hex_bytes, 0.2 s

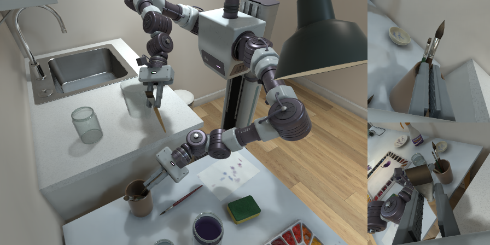R -103 442 563, -7 56 -83, -96 17 20, 19. L -127 606 369, -74 23 -63, -66 -41 63, 4. Camera 1522, -1 67 74, 100 1 0

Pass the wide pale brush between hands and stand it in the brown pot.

8008017FF800800800FFF82A8918698497368FEFFF
